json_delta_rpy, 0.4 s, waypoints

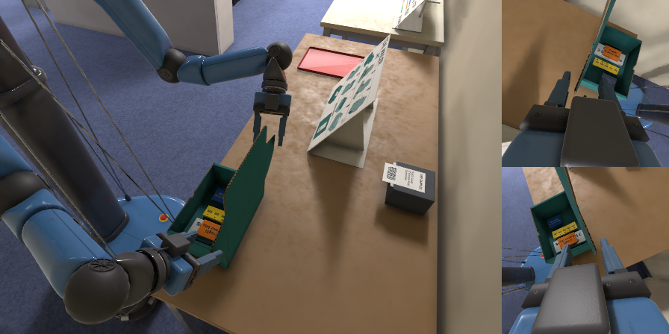R 609 -180 1008, 17 72 -67, 97 -24 -1, 56. L 606 161 999, 20 -72 -67, -96 -27 1, 55. Base. Camera 804 -376 1547, -28 60 -75, 91 42 0

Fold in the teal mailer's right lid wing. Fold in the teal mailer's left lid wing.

{"right": {"position": {"x": 4.0, "y": 18.7, "z": -17.0}, "rotation": {"roll": 0.1, "pitch": -0.3, "yaw": 0.0}, "grip": 0.05}, "left": {"position": {"x": 1.9, "y": -7.3, "z": -7.3}, "rotation": {"roll": 0.0, "pitch": -0.1, "yaw": 0.6}, "grip": 0.01}, "base": {"forward": 0.0, "left": 0.1, "turn_left": 0.0}}
